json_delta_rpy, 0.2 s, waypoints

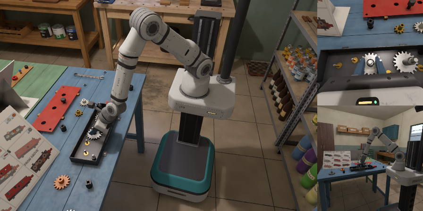R 424 -436 44, 9 -62 -78, -99 -15 1, 30. Base. Camera 1042 67 898, -70 -19 -68, -27 96 1

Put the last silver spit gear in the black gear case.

{"arm": {"position": {"x": 10.4, "y": 2.8, "z": 30.8}, "rotation": {"roll": 0.0, "pitch": 0.0, "yaw": 1.0}, "grip": 0.40}, "base": {"forward": 0.2, "left": 0.0, "turn_left": 0.0}}
